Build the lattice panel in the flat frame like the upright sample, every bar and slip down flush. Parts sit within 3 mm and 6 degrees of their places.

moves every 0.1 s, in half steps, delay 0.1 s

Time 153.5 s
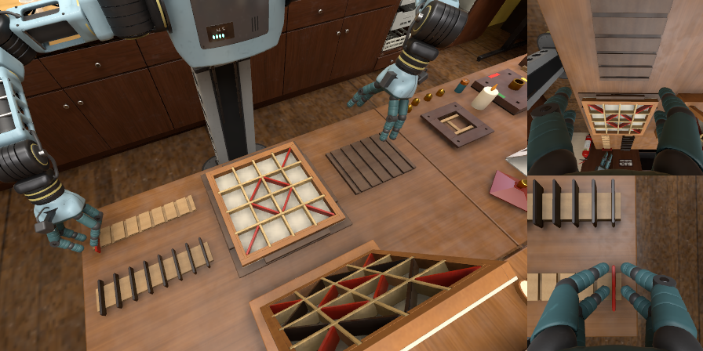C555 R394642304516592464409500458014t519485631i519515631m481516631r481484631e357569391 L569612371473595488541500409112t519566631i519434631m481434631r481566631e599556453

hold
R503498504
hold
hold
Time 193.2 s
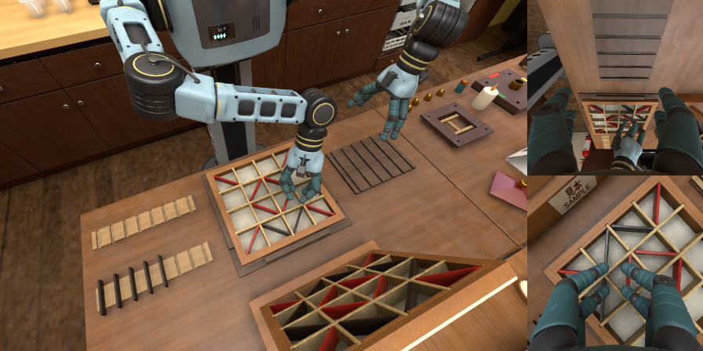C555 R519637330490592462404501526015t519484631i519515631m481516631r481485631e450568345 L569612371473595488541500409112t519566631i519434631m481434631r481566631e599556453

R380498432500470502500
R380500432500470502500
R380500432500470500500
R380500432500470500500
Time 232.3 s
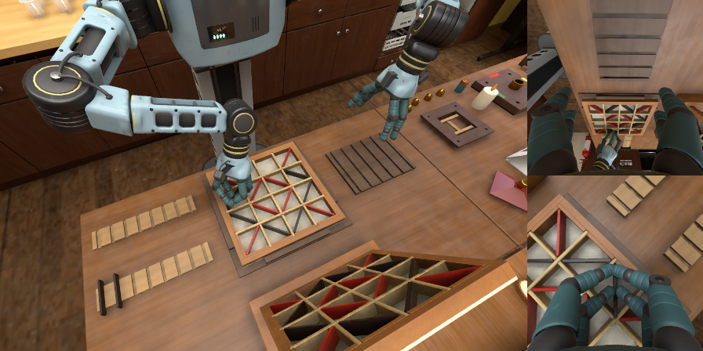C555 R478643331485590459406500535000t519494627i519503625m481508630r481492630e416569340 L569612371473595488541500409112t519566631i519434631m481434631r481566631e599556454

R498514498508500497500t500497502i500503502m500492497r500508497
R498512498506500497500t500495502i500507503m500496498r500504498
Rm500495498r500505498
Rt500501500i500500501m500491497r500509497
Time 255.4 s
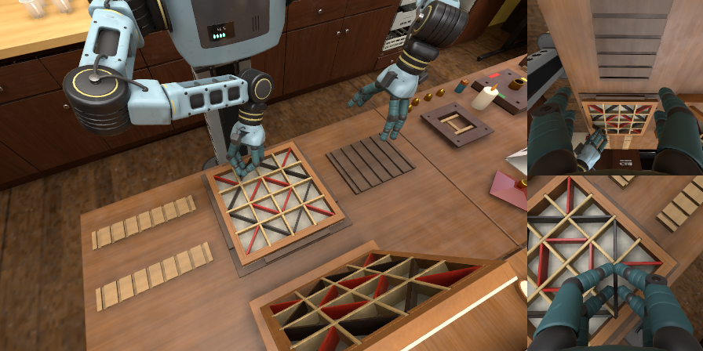C555 R486638351484589457406500535000t519492630i519506630m481510631r481491631e430571340 L569612371473595488541500409112t519566631i519434631m481434631r481566631e599556453

R498514502
R498512502
R499508506
R501506506502502498500
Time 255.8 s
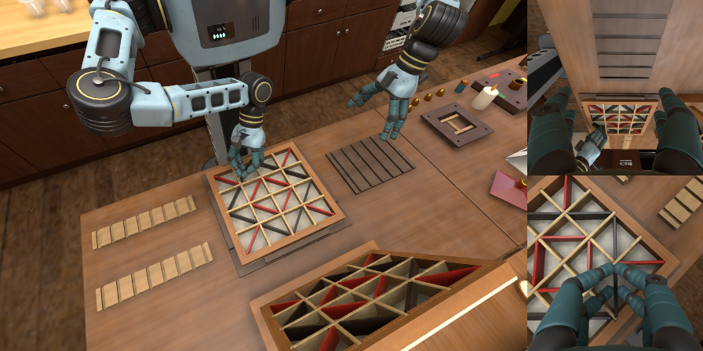C555 R486641352484589457406500535000t519492630i519506630m481510631r481491631e430572340 L569612371473595488541500409112t519566631i519434631m481434631r481566631e599556453

R499508504504502497500
R498510500506500497500
R496512499506500497500
R498512498506500497500
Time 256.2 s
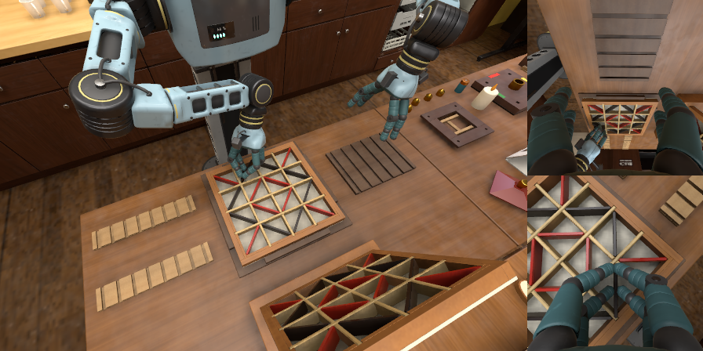C555 R486642352484589458407500536000t519492630i519506630m481510631r481491631e430573341 L569612371473595488541500409112t519566631i519434631m481434631r481566631e599556453

R498512498506500497500
R498512498508500497500
R496514499508500497500
hold
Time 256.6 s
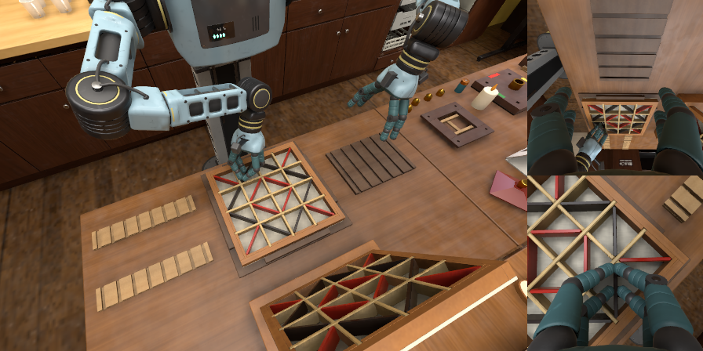C555 R486645352486591462407500536000t519492630i519506630m481510631r481491631e428574341 L569612371473595488541500409112t519566631i519434631m481434631r481566631e599556453

R496506501
hold
R498502500
hold
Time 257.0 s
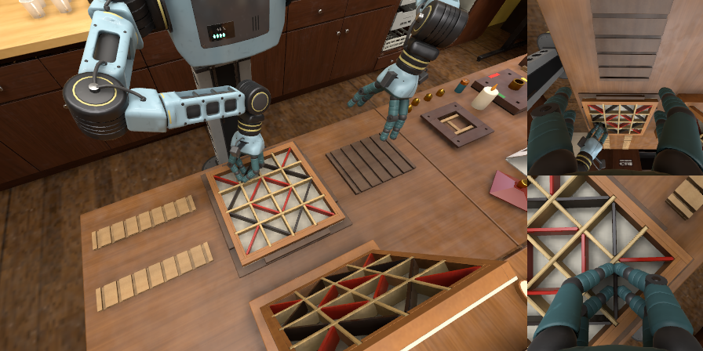C555 R486646352486592464407500536000t519492630i519506630m481510631r481491631e427574341 L569612371473595488542500409112t519566631i519434631m481434631r481566631e599556453

hold
Rt500501500i500498499m500496499r500504499
R498500500t500497501i500503500m500500499r500499500
R498490500t500493501i500508500m500504500r500495500
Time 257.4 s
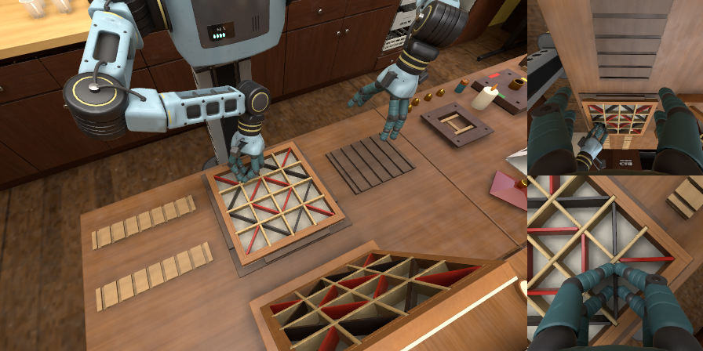C555 R486646352486592464407500536000t519492630i519506631m481510631r481491631e427574341 L569612371473595488541500409112t519566631i519434631m481434631r481566631e599556453

R498478500t500492501i500509500m500506500r500494500
R498456500t500492501r500494500
R496434501t500497500r500496500
R493406497502502500500r500498500
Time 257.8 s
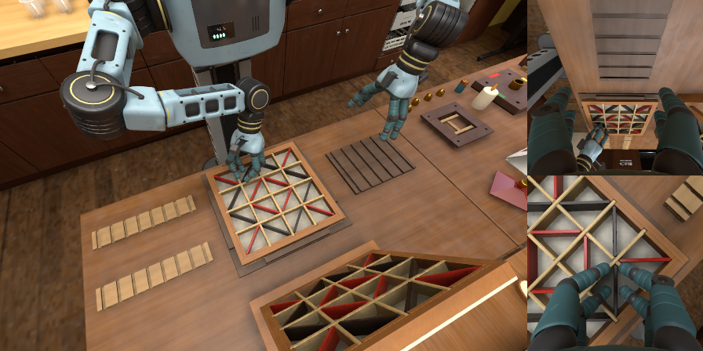C555 R486644352487592464407500536011t519486631i519513631m481514631r481487631e426573340 L569612371473595488541500409112t519566631i519434631m481434631r481566631e599556453

R489386494504504499500
R479374485508508499500
R466374475512514496500e444426503
R449400461517522493500e418432509
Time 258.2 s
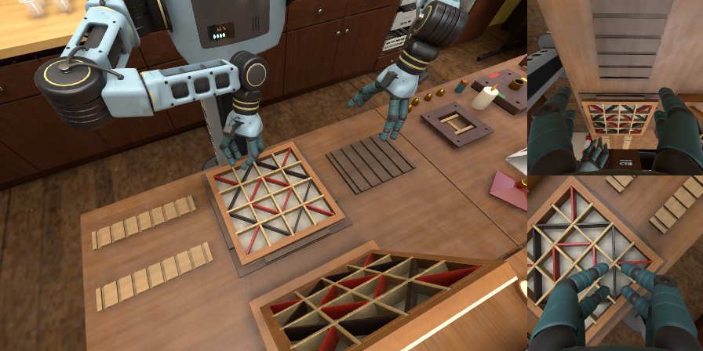C555 R485625351487593466407501537015t519484631i519515631m481516631r481484631e422565340 L569612371473595488541500409112t519566631i519434631m481434631r481566631e599556453

R435440448522528488500
R423474437526534486500
R416492432528536483500
R414498431526536484500
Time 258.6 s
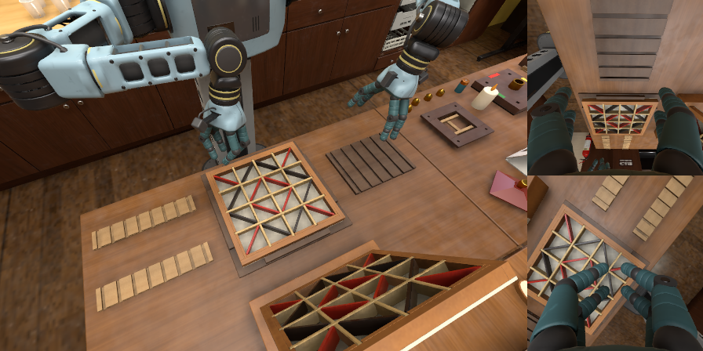C555 R475612343488597479414501551015t519484631i519515631m481516631r481484631e406557342 L569612372473595488541500409112t519566631i519434631m481434631r481566631e599556454

R414500433525536482500
R416500432523536480500
R417498434523536478500
R417498434521536476500
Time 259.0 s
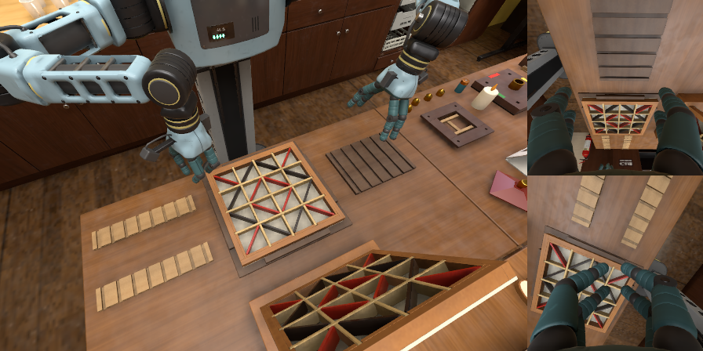C555 R461612331497600497427500568015t519484631i519515631m481516631r481484631e388560349 L569612371473595488541500409112t519566631i519434631m481434631r481566631e599556454

R415500435519536477500
R414500433518536475500
R417500434516536473500
R426498443514532475500
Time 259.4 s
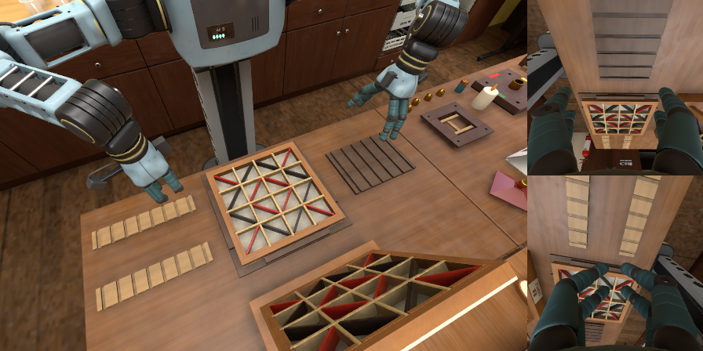C555 R447612320512599508443500582015t519484631i519515631m481516631r481484631e377562358 L569612371473595488541500409112t519566631i519434631m481434631r481566631e599556454

R440500455509526482500
R461500472506518489500
hold
R493498497
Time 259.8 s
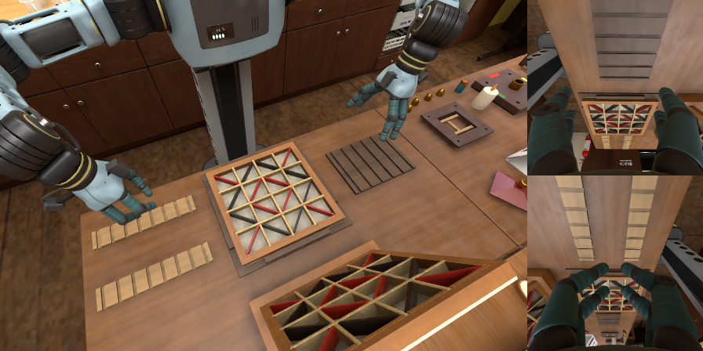C555 R436612311526596513457500590015t519484631i519515631m481516631r481484631e372563362 L569612371473595488542500409112t519566631i519434631m481434631r481566631e599556453

hold
hold
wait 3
R503500504
hold
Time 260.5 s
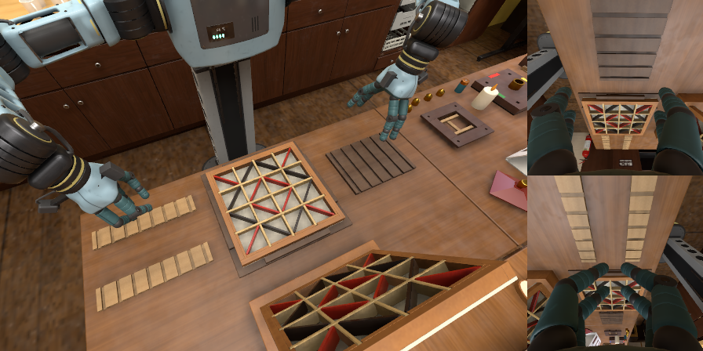C555 R436612310527596512459500591015t519484631i519515631m481516631r481484631e372563363 L569612371473595488541500409112t519566631i519434631m481434631r481566631e599556453

R503498504
R501498504
hold
hold
Rt500493500i500508500m500507500r500493500
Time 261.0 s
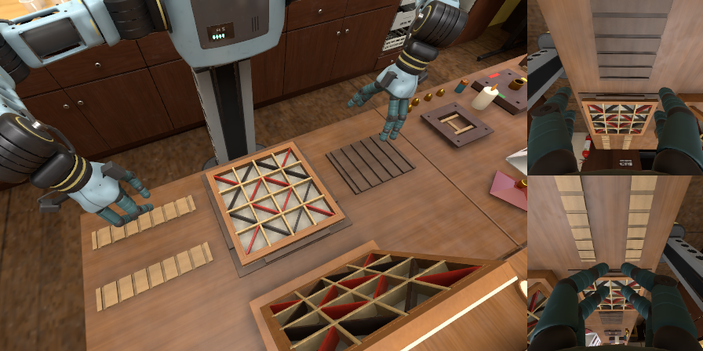C555 R436612311527596512459500591015t519484631i519515631m481516631r481484631e372563363 L569612371473595488541500409112t519566631i519434631m481434631r481566631e599556453

Rt500481500i500520500m500519500r500481500
Rt500470500i500531500m500530500r500470500
Rt500464500i500537500m500537500r500463500
Rt500467500i500535500m500535500r500465500
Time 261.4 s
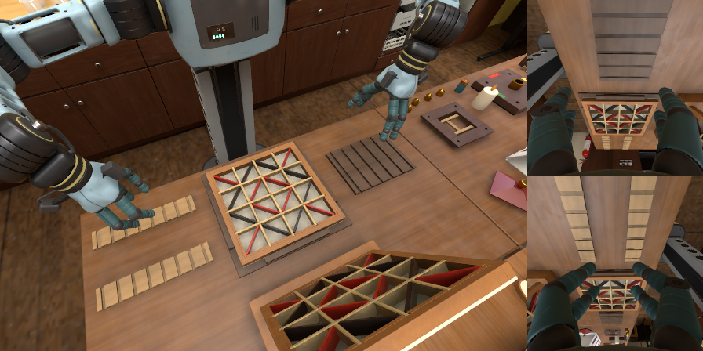C555 R436612311527596512459500591059t519461632i519536631m481536632r481464632e372563363 L569612371473595488541500409112t519566631i519434631m481434631r481566631e599556453

Rt500479499
Rt500490499
Rm500505499r500495499
hold
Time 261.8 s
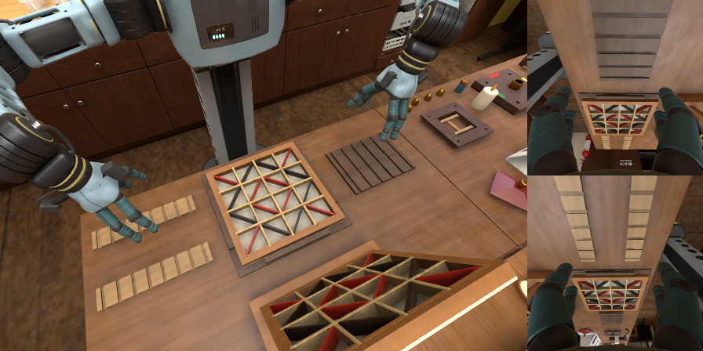C555 R436612311527596512459500591112t519435631i519565631m481564632r481436632e372563363 L569612371473595488541500409112t519566631i519434631m481434631r481566631e599556453

hold
hold
hold
hold
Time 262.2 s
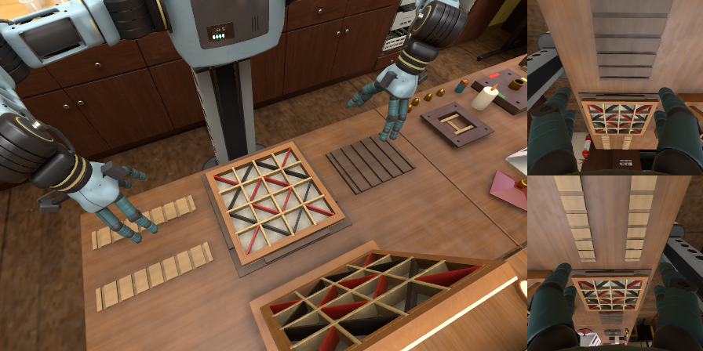C555 R436612311527596512459500591112t519434631i519566631m481566631r481434631e372563363 L569612371473595488541500409112t519566631i519434631m481434631r481566631e599556453

hold
hold
hold
hold
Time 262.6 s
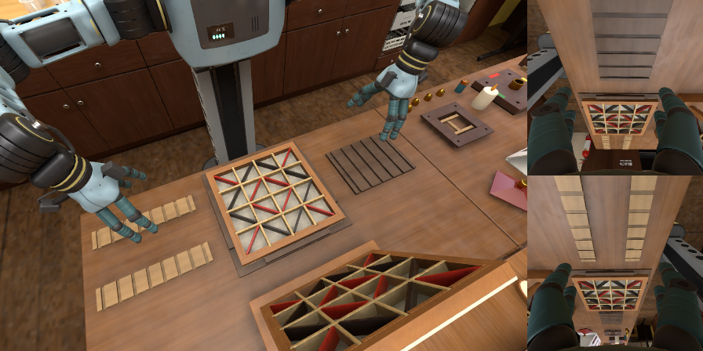C555 R436612311527596512459500591112t519434631i519566631m481566631r481434631e372563363 L569612371473595488541500409112t519566631i519434631m481434631r481566631e599556453

done
